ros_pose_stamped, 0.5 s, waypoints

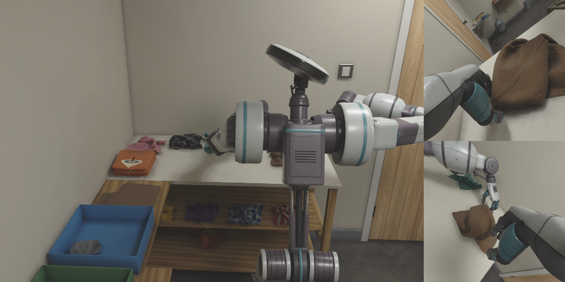R 630 -222 1005, 1 0 -100, 90 44 1, 35, tips 22 30 153, 30 85 155, 6 86 155. L 881 -14 847, 9 1 -100, -9 100 0, 52, tips 21 -21 153, 30 -94 155, 6 -93 155. Base. Camera -1295 239 1815, 91 6 -41, 6 -100 0
right_pose: {position: {x: 0.6297, y: -0.2220, z: 1.0048}, orientation: {x: 0.529, y: 0.849, z: 0.003, w: 0.003}}
right_gripper: {position: 0.0351}
right_thumb: {thumb_x: 0.0215, thumb_y: 0.0301, thumb_z: 0.1530}
right_index: {index_x: 0.0298, index_y: 0.0854, index_z: 0.1547}
right_middle: {middle_x: 0.0061, middle_y: 0.0857, middle_z: 0.1548}
left_pose: {position: {x: 0.8810, y: -0.0144, z: 0.8473}, orientation: {x: -0.047, y: 0.998, z: 0.002, w: 0.047}}
left_gripper: {position: 0.0524}
left_thumb: {thumb_x: 0.0214, thumb_y: -0.0208, thumb_z: 0.1534}
left_index: {index_x: 0.0300, index_y: -0.0941, index_z: 0.1549}
left_middle: {middle_x: 0.0059, middle_y: -0.0933, middle_z: 0.1547}
base: {forward: 0.0000, left: 0.0000, turn_left: 0.000}

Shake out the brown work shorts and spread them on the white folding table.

right_gripper: {position: 0.0350}
right_thumb: {thumb_x: 0.0214, thumb_y: 0.0297, thumb_z: 0.1532}
right_index: {index_x: 0.0298, index_y: 0.0853, index_z: 0.1547}
right_middle: {middle_x: 0.0061, middle_y: 0.0856, middle_z: 0.1548}
left_pose: {position: {x: 0.8810, y: -0.0143, z: 0.8473}, orientation: {x: -0.047, y: 0.998, z: 0.002, w: 0.047}}
left_gripper: {position: 0.0348}
left_thumb: {thumb_x: 0.0214, thumb_y: -0.0293, thumb_z: 0.1534}
left_index: {index_x: 0.0299, index_y: -0.0827, index_z: 0.1549}
left_middle: {middle_x: 0.0060, middle_y: -0.0835, middle_z: 0.1547}
